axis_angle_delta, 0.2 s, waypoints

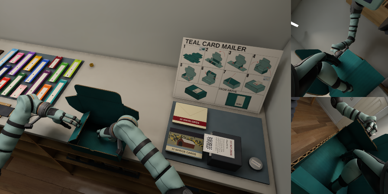R 480 -35 853, 9 2 -100, 6 100 2, 81, tips 13 -10 103, 18 90 104, 4 90 105. L 470 110 931, 0 -63 -78, 0 78 -63, 66, tips 13 0 105, 18 -79 105, 4 -79 105. Base. Camera 181 -302 1617, 59 19 -79, 27 -96 -2

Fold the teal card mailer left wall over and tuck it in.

right position: -0.1 0.0 -0.6; rotation: 0.30 0.84 0.46 0.4; gripper: 7.2; thumb: 0.2 0.4 0.1; index: 0.0 -0.1 -0.1; middle: 0.1 0.0 0.0
left position: 0.3 -1.4 -1.5; rotation: 1.00 -0.03 0.00 2.8; gripper: 6.7; index: -0.1 0.1 0.0; middle: -0.1 0.0 0.0
base: 0.0 0.0 0.0
